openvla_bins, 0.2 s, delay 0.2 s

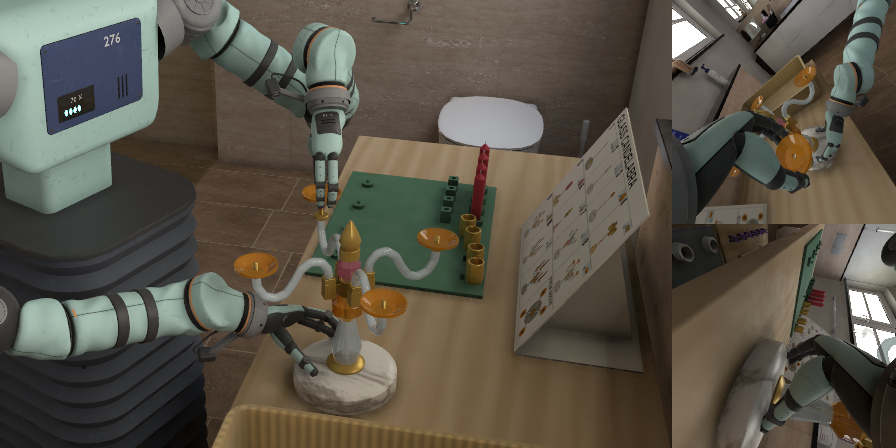R -19 190 1286, 73 68 1, 45 -48 75, 79, tips 3 -6 103, 13 88 104, 3 85 105. L -20 -48 1276, -3 88 47, -16 -47 87, 51, tips 13 -7 105, 20 -70 105, 5 -70 105. Base. Camera 818, 2 -88 -48

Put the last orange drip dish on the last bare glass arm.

128 128 128 128 128 128 248 128 128 128 128 128 128 128 128 128 128 130 130 128 128 128 114 128 128 128 128 128 128 128 128 128 128 128 128
